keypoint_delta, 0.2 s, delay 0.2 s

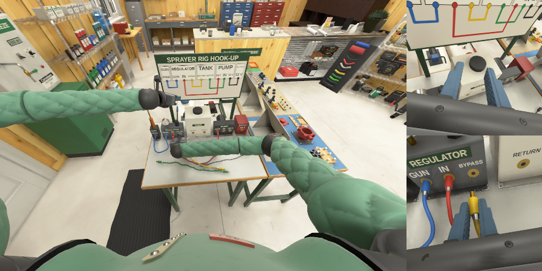R -169 758 618, -13 57 81, 99 0 16, 15. L -150 413 644, 36 47 81, 92 0 -40, 34. Base. Head -1 48. Camera 835, 0 75 66, 100 0 0

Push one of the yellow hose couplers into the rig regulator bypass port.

R489522540526499506498499499 L500500500 B500500500
